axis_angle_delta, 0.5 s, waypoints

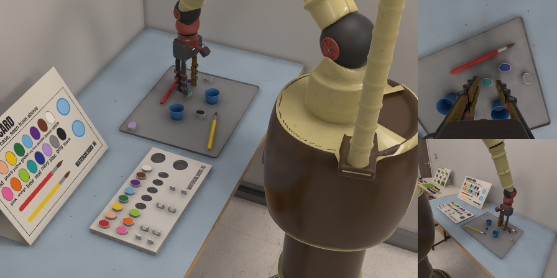R 526 -408 50, 1 0 -100, -48 -88 -1, 42. Base. Camera 63 1256 1284, 17 -74 -65, -97 -23 1

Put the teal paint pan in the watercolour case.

position: 0.0 0.0 -1.7; rotation: 0.08 0.08 0.99 0.7; gripper: 2.6
base: 0.0 0.0 0.0
